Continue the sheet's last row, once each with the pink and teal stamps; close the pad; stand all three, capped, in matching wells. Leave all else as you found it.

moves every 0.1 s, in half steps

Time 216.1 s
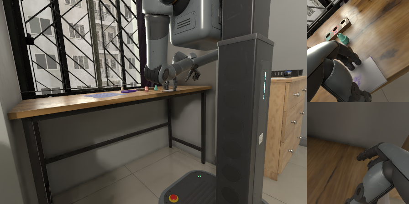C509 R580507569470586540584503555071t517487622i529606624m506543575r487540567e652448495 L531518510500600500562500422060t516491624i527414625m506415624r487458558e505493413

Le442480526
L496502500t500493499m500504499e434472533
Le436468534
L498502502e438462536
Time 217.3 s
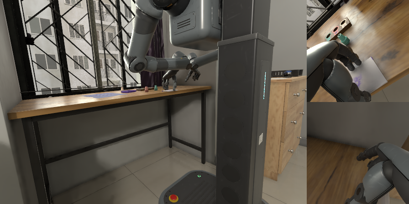C509 R580507569470586540584503555071t517487622i529606624m506543575r487540567e652448495 L531518510500600499562500422058t516491623i527415625m506417624r487459562e481478427

L506502494r500500502
L511502485
L515502483
L513502483
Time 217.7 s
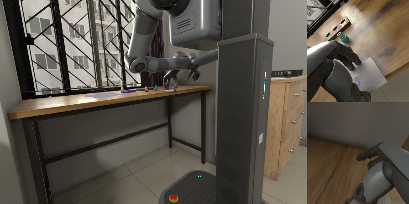C509 R580507569470586540584503555071t517487622i529606624m506543575r487540567e652448495 L532518507500600499562500422059t516491623i527415625m506417624r487459564e482478426

L509502489r500500501
L504502496
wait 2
Lt500499500m500500501
Lt500499500i500501500m500501500
Lt500501500i500499500m500499500
Lt500502500i500498500m500498500
Lt500503500i500497500m500497500
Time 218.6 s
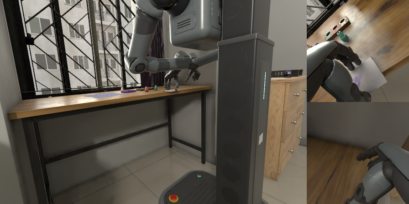C509 R580507570470586540584503555071t517487622i529606624m506543575r487540567e652448495 L534518506500600499562500422060t516492623i527414625m506416624r487459565e482479426

Lt500503500i500497500m500497500
Lt500508500i501493500m500492500
Lt501509500i501493500m500491500r500500501
hold
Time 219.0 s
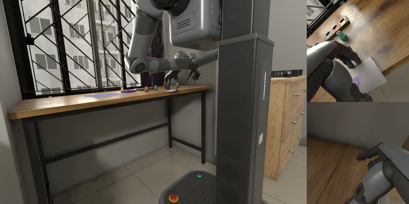C509 R580507570470586540584503555071t517487622i529606624m506543575r487540567e652448495 L534519506500600499562499422075t516499623i528407625m506408624r487459565e482479425

Lt501503500r500500501
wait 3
Lr500500501
hold
L500496500
L500490500
